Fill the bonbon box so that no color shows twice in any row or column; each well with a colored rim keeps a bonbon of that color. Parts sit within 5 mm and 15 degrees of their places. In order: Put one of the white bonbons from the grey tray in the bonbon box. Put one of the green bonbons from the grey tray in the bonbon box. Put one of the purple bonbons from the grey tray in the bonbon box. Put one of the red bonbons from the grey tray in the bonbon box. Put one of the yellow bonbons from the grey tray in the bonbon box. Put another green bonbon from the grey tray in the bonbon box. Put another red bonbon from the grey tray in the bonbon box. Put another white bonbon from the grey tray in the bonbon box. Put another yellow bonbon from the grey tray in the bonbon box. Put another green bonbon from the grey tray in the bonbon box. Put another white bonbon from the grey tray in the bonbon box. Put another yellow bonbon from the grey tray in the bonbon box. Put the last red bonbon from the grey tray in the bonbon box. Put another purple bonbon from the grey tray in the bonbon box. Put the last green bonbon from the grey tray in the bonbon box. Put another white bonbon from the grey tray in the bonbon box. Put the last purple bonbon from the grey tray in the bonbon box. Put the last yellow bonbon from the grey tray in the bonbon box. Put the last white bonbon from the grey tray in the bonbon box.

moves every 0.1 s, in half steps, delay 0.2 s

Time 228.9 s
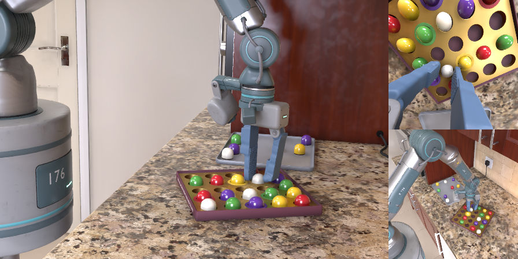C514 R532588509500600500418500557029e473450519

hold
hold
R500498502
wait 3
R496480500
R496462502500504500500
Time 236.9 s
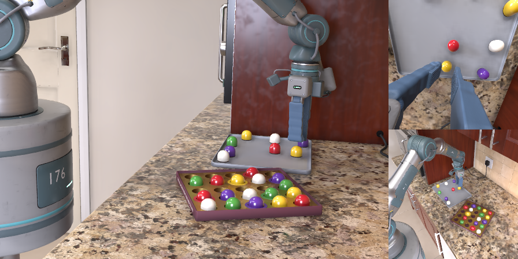C514 R565583567500600500541500591026e485468550

R496524496
R496516498
R496510498
hold
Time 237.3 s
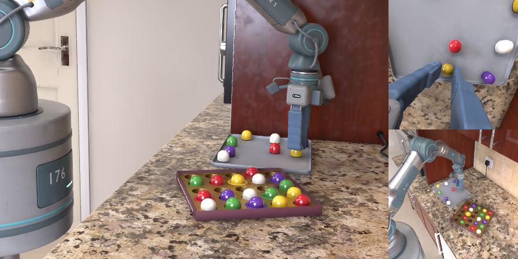C514 R565588566500600500541500591026e486470550

hold
R498498498500500500497
hold
hold
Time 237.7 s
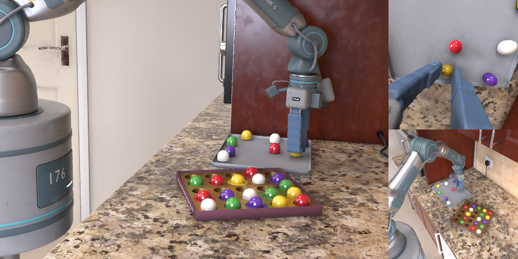C514 R565589566500600500541500591026e487471550

hold
hold
hold
hold
hold
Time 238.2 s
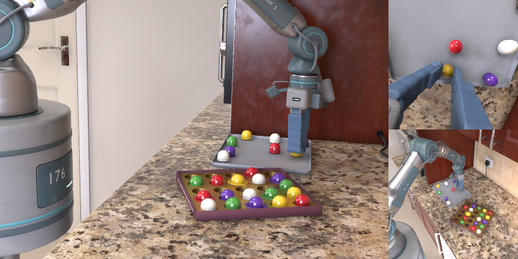C514 R565589566500600500541500591024e487471550

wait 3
R496496498
hold
hold
R498496498
hold
hold
R496480498
R494460496500502500500
R487442485500508498500
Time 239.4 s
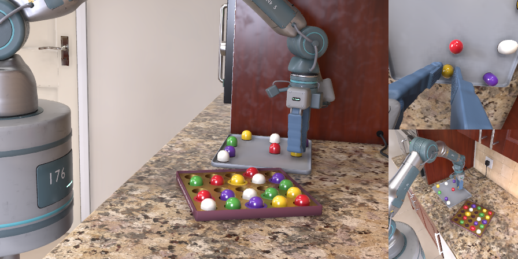C514 R565589566500600500541500591024e487471550

R474438468500516500500
R456452442500524500500
R442472423500528500500
R432486415500530500500
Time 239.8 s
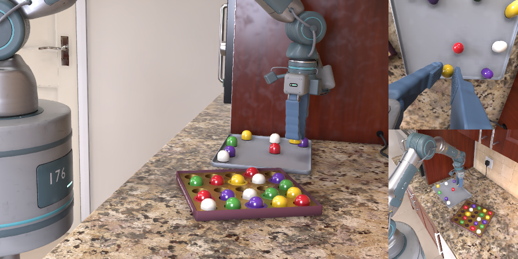C514 R562579563500600500547500588024e482463548

R433492413500532502500
R433496413498530502500
R435498413498530500500
R433498413500530500500
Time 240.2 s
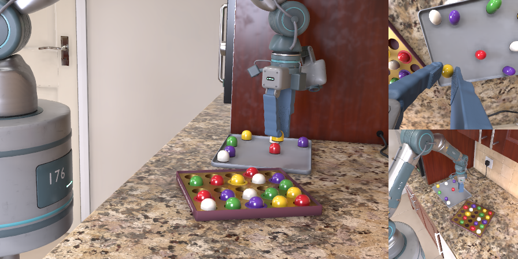C514 R549576546500600501565499576024e475451539

R433496413500530502500
R433496413498532502500
R433498413498532502500
R433498413498530500500
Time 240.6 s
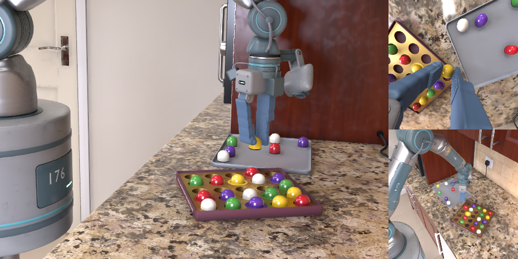C514 R535576527500600501580499560024e467444529

R435498413500530500500
R434500415500530502500
R436506417498530502500
R445514430498526500500
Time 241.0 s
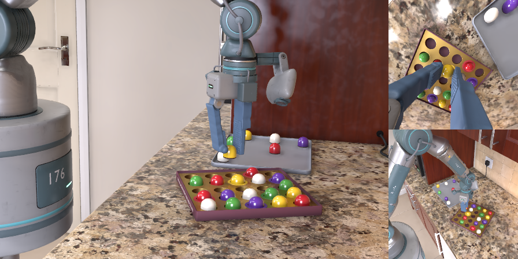C514 R521576509501600501592499539024e460438520

R456520444498522500500
R473526466498512502500
R487528485498504502500
R496518498
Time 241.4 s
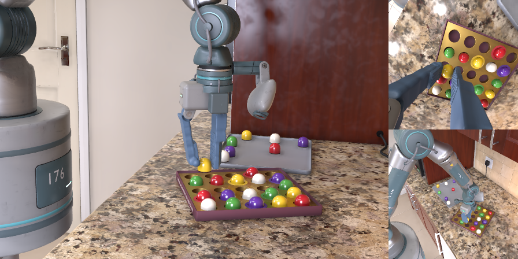C514 R510579493501600501598499520024e456437512

hold
hold
hold
hold
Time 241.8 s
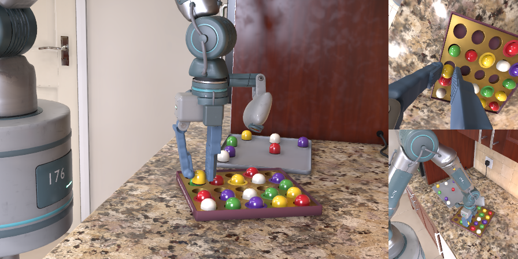C514 R508583491500600500598500519024e458439510

R500498502
hold
R500498502
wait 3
R498508502
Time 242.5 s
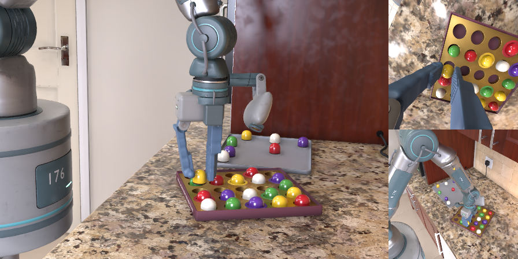C514 R508583492500600500598500519024e459439510

R500520504
R500524504
R500518502
R498512500
R498506500500500500506
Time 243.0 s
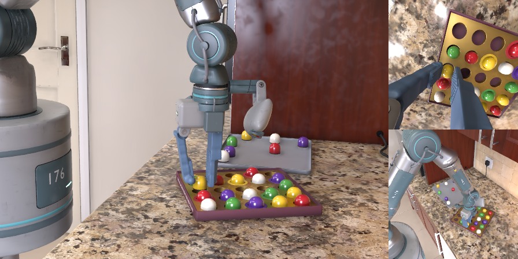C514 R509587492500600500598500519024e461441509

hold
hold
hold
hold
